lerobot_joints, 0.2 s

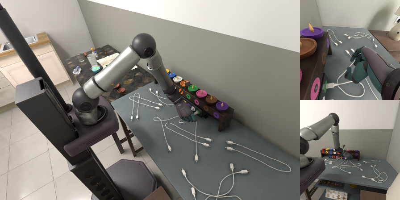R joints 18 60 15 99 88 -61 11, 544 -212 72, 42 -29 -86, -43 -90 9, 11, tips 17 29 106, 17 66 108, 6 43 74, -10 41 65, -21 39 59. Torso joints 776. Base. Camera 46 -650 801, 35 67 -65, 82 -55 -13
{"j1.pos": 17.9, "j2.pos": 59.8, "j3.pos": 15.1, "j4.pos": 98.6, "j5.pos": 88.2, "j6.pos": -60.6, "j7.pos": 11.4, "grip.pos": 11, "thumb_x.pos": 17.3, "thumb_y.pos": 28.8, "thumb_z.pos": 106.3, "index_x.pos": 17.4, "index_y.pos": 65.5, "index_z.pos": 107.6, "middle_x.pos": 5.8, "middle_y.pos": 43.3, "middle_z.pos": 73.6, "ring_x.pos": -9.8, "ring_y.pos": 40.8, "ring_z.pos": 64.7, "little_x.pos": -21.5, "little_y.pos": 39.0, "little_z.pos": 58.7, "t1.pos": 775.9, "forward.pos": 0.0, "left.pos": 0.0, "turn_left.pos": 0.0}

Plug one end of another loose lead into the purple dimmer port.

{"j1.pos": 25.5, "j2.pos": 63.6, "j3.pos": 15.2, "j4.pos": 88.7, "j5.pos": 100.7, "j6.pos": -62.8, "j7.pos": 8.8, "grip.pos": 11, "thumb_x.pos": 17.4, "thumb_y.pos": 28.8, "thumb_z.pos": 106.3, "index_x.pos": 17.0, "index_y.pos": 65.6, "index_z.pos": 107.9, "middle_x.pos": 5.7, "middle_y.pos": 43.4, "middle_z.pos": 73.5, "ring_x.pos": -9.8, "ring_y.pos": 40.7, "ring_z.pos": 65.6, "little_x.pos": -21.3, "little_y.pos": 39.1, "little_z.pos": 59.1, "t1.pos": 775.9, "forward.pos": 0.0, "left.pos": 0.0, "turn_left.pos": 0.0}
